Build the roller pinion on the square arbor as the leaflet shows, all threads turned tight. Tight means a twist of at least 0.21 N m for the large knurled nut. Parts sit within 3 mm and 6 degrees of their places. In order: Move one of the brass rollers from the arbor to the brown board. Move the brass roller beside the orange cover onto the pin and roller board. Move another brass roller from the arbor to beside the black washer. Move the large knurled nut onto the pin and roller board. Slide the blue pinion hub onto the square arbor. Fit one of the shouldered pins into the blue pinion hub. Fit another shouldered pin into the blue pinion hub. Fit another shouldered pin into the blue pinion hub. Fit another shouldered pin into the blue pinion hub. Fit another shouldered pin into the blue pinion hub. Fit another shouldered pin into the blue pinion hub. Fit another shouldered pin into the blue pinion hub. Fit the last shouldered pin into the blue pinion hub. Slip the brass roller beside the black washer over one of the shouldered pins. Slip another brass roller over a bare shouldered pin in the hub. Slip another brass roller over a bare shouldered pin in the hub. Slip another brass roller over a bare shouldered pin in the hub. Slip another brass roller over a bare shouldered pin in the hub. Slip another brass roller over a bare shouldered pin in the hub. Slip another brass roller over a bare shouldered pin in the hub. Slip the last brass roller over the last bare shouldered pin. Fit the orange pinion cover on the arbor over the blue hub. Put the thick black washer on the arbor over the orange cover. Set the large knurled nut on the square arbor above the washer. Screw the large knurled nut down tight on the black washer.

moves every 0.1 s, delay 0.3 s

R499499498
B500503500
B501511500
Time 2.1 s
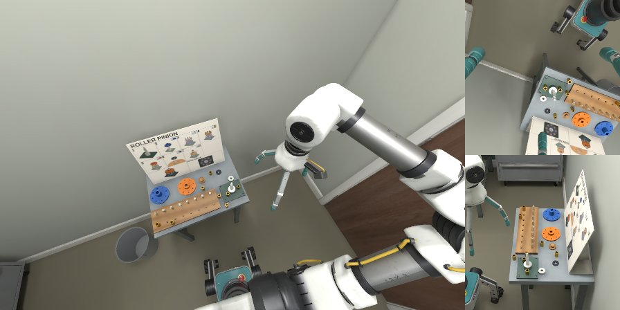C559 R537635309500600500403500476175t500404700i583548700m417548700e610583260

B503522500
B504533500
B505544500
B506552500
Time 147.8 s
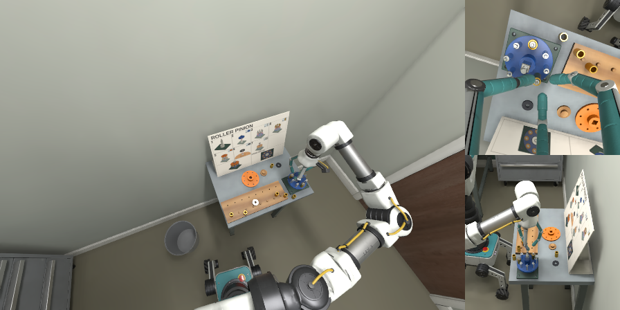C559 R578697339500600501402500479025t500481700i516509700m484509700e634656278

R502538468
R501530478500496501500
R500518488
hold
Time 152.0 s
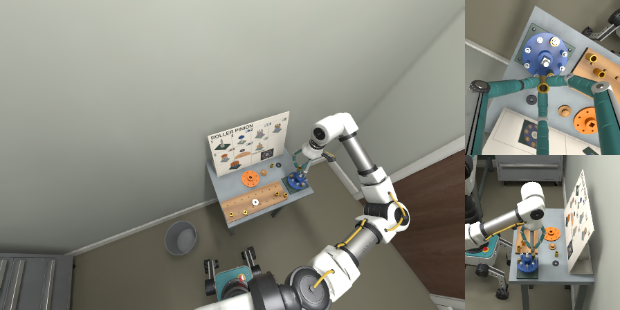C559 R582695351500600499406500466012t500489699i511507699m489506700e630656285

R499500499
hold
hold
R499500499
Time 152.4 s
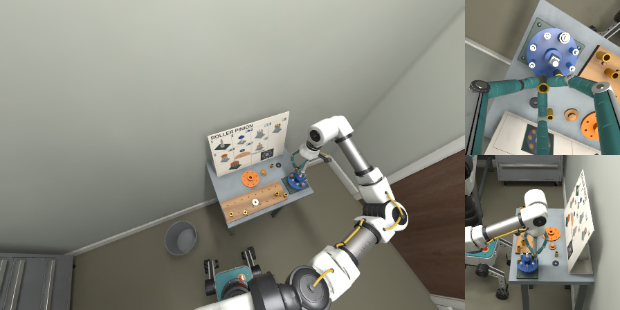C559 R582700353501600499406500466012t500489699i510507699m489506700e630656284

R499501499
R500503499
R500505499i486492494m516492493
R499506498
R499506498
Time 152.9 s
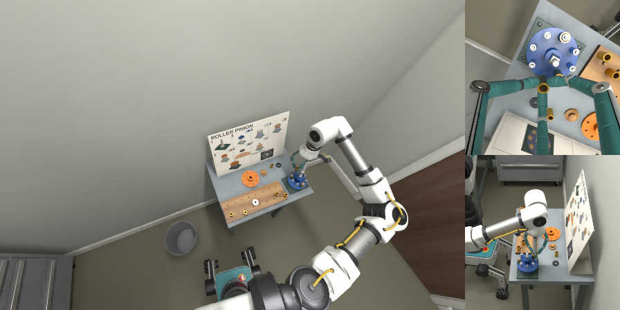C559 R582700353500600500406500466012t500489699i510507699m489506700e630657284

R499506498
R499506499
R499506499
R499506499
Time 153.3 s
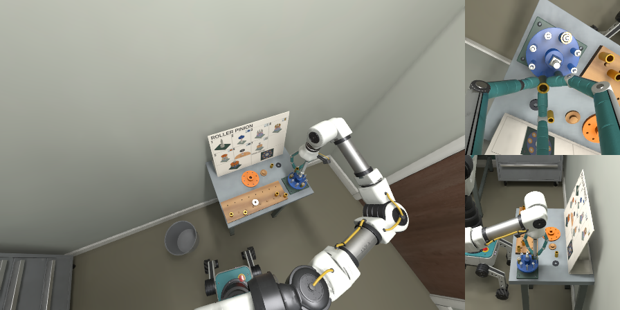C559 R582703353501600500406500466012t500489699i511507699m489507699e631657284

R499506498
R499506498
R499506499
R499506499
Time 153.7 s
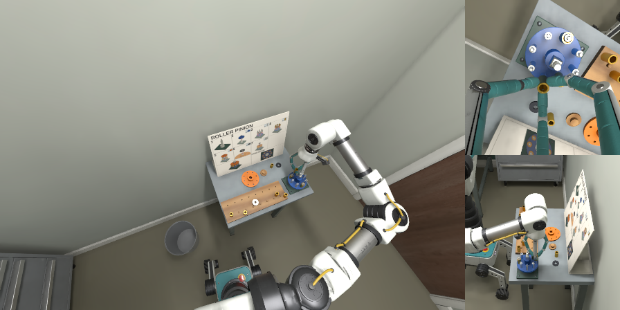C559 R582705353500600500406500466012t500489699i511506699m489507699e631657283

R499506499
R500506498
R500506498
R500506499
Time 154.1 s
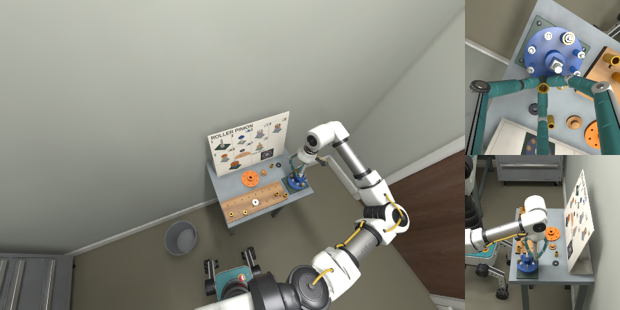C559 R582707353500600500406500466012t500489699i511506699m489507699e631658283

R499504499
hold
hold
hold
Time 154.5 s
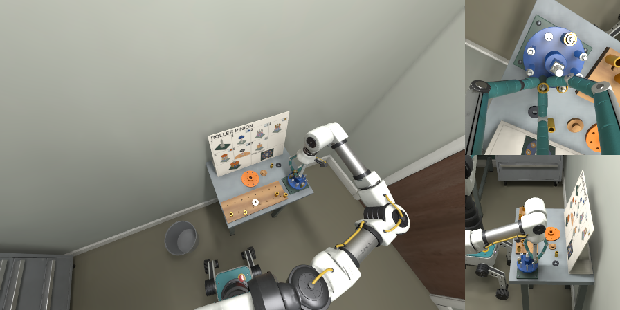C559 R582710353500600500406500466012t500489699i511506699m489507699e632658282

Rt500507498i488495496m513493495
Rt500503499i495498498m505497498
R499497499t500499500i501500500m499500500
R499495499t500499500i501500500m499501500
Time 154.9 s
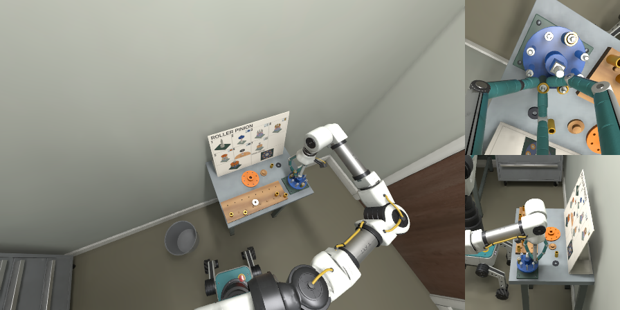C559 R582710353500600500406500466012t500488699i511507699m489507699e632658282

R499488499t500498500i501501500m499501500
R499479498500499500500t500498500i502501500m498501500
R496465492500497500500t500496500i504502500m496502500
R492457484500494500500t500496500
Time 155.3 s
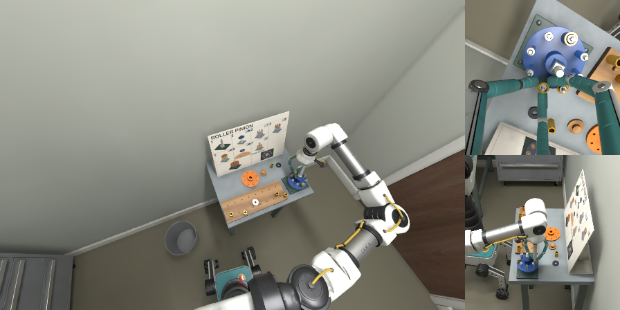C559 R582709353500600500406500466016t500486699i513507699m487508700e632658282

R484464469501491500500t500497500
R477481456500489500500
R472502447500488500500t500499500
R472517446499488500500
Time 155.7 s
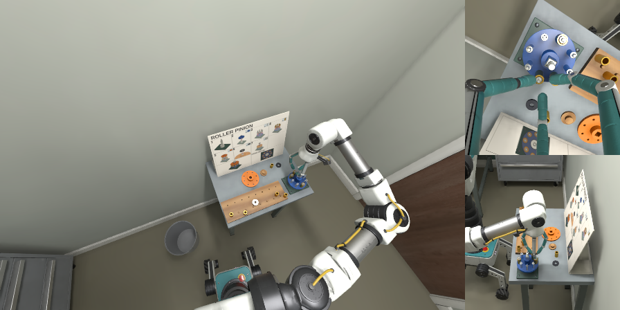C559 R580698349500600500408500461025t500482699i516509699m484510700e631656283

R473528449499489500500
R476532455499490501500
R482531467499493501500
R489527479500495501500
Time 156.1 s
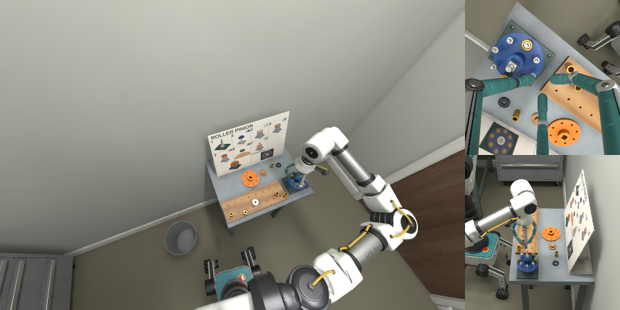C559 R572701333501600501414501449026t500481699i516509699m483510700e635656277

R495518490
hold
hold
hold
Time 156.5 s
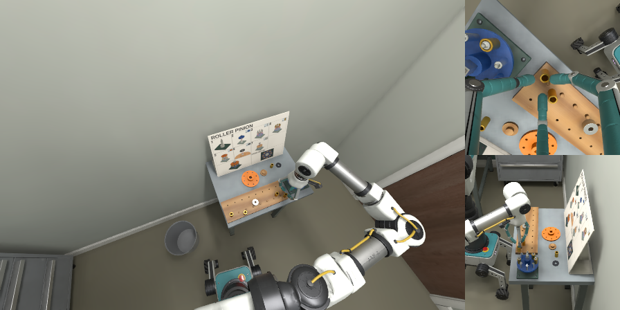C559 R568711324500600500417501444026t500481699i516509699m483510700e637656272

hold
R499505499
R499512499
R499517499
R499517499
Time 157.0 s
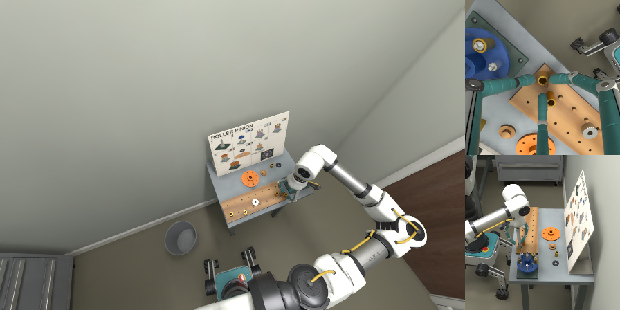C559 R568712324500600500418500443026t500481699i516509699m483510700e637656272

R498512498
R499506498
R499501499500500500500
R499499499
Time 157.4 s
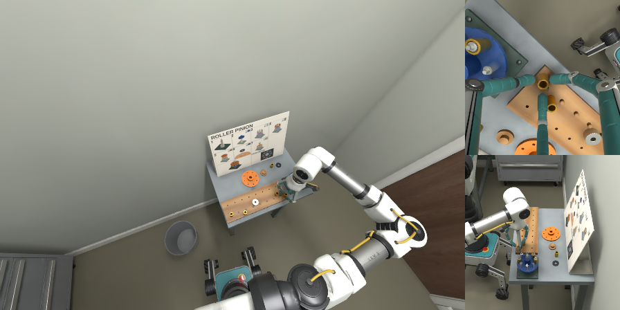C559 R567717324500600500418500443026t500481699i516509699m483510700e638656271

hold
hold
Rt500504500i496498500m505497500
hold
Rt500504500i496498500m505497500
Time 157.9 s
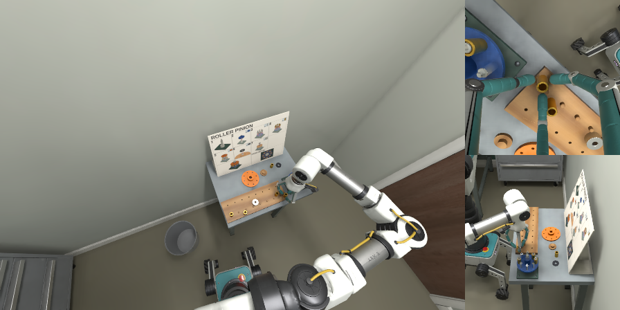C559 R567718324500600500418500443026t500481699i516509699m483510700e638657271

Rt500504500i496497500m505497499
Rt500504500i496497500m505497499
Rt500501500i499499499m502499499
Rt500504498i493497497m507496497
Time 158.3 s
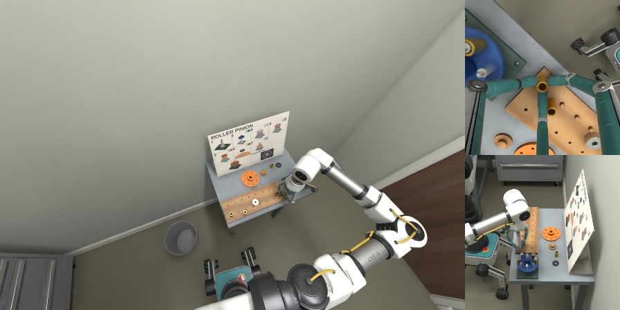C559 R567718324500600500418500443015t500486699i512507700m489507700e638657271

Rt500508497i488494495m512493495
Rt500511496i485492494m514492494
Rt500510497
R500493500500499500500
R502483503500498500500t500509497
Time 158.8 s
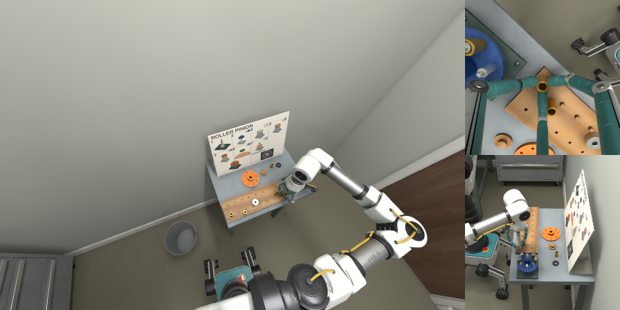C559 R567718324500600500418500443012t500487699i511507699m490505699e638657271

R506469511500494500500i486491494m514493495
R512457522500488500500
R518450531500483500500e492495516
R522449537500480500500
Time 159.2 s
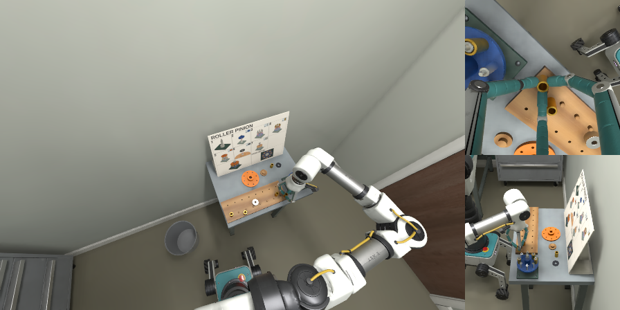C559 R568716325500600500418500442012t500488699i511507699m490505699e637656272

R520460534500482500500
R515482525500487499500
R509499515
hold
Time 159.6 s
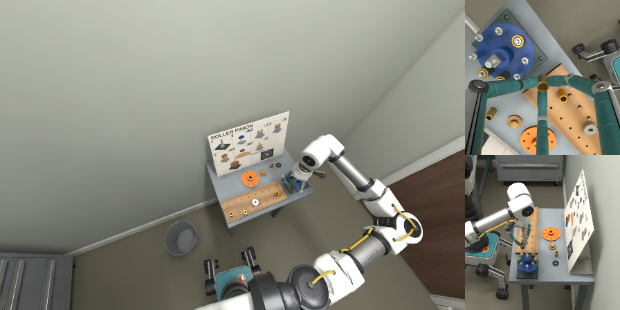C559 R574701335499600500430499429012t500487699i511506699m490505699e635655277

R501502502
Rm514494495
hold
hold
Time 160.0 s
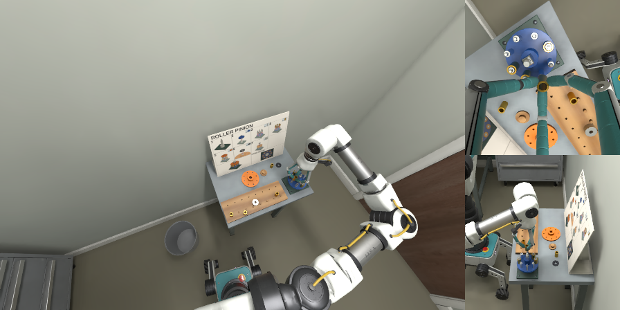C559 R577699340500600499436500423012t500487699i511506699m490505699e634655279

R498500499
R498501499
R498504499
R498505499
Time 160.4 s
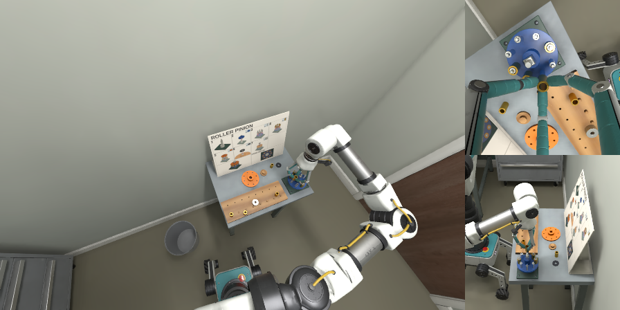C559 R577700340500600500436500423012t500487699i511506699m491506699e634655279

R499506499
R499506499
R499506499
R499506499
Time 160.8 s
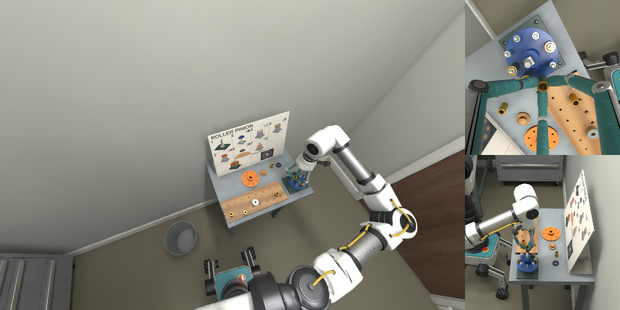C559 R577701340500600500436500423012t500487699i511506699m491506699e634656279

R499506499
R499506499
R499506499
R499506499
